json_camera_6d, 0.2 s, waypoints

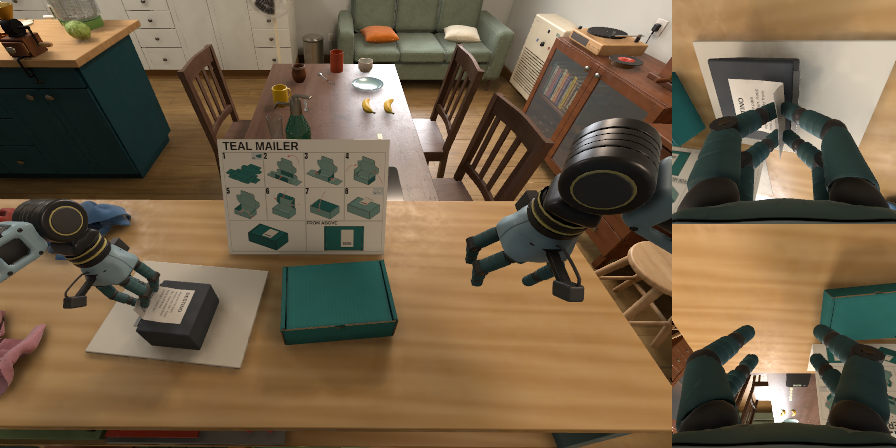R 251 68 468, 0 54 84, -100 0 0, 60, tips 18 -38 131, 19 39 131, -19 39 131, -19 -39 131. L -388 144 624, 21 68 70, -97 7 22, 0, tips 19 3 128, 19 -9 128, -19 -7 131, -19 5 131. Base. Head 0 47. Camera 671, 0 -68 -73
{"right": {"position": [0.251, 0.068, 0.468], "rotation": [0.002, 0.839, -0.544, -1.000, 0.003, 0.002], "gripper": 0.060, "thumb": [0.018, -0.038, 0.131], "index": [0.019, 0.039, 0.131], "middle": [-0.019, 0.039, 0.131], "ring": [-0.019, -0.039, 0.131]}, "left": {"position": [-0.388, 0.144, 0.624], "rotation": [-0.094, 0.730, -0.677, -0.973, 0.075, 0.216], "gripper": 0.000, "thumb": [0.019, 0.003, 0.128], "index": [0.019, -0.009, 0.128], "middle": [-0.019, -0.007, 0.131], "ring": [-0.019, 0.005, 0.131]}, "base": [0.000, 0.000, 0.000], "head": [0.002, 0.819]}

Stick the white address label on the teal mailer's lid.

{"right": {"position": [0.251, 0.068, 0.468], "rotation": [0.002, 0.839, -0.544, -1.000, 0.002, 0.001], "gripper": 0.060, "thumb": [0.018, -0.038, 0.131], "index": [0.019, 0.038, 0.131], "middle": [-0.019, 0.038, 0.131], "ring": [-0.019, -0.038, 0.131]}, "left": {"position": [-0.369, 0.129, 0.605], "rotation": [-0.095, 0.731, -0.675, -0.979, 0.055, 0.197], "gripper": 0.000, "thumb": [0.019, -0.021, 0.110], "index": [0.019, 0.025, 0.102], "middle": [-0.019, 0.038, 0.090], "ring": [-0.019, -0.037, 0.091]}, "base": [0.000, 0.000, 0.000], "head": [0.001, 0.819]}
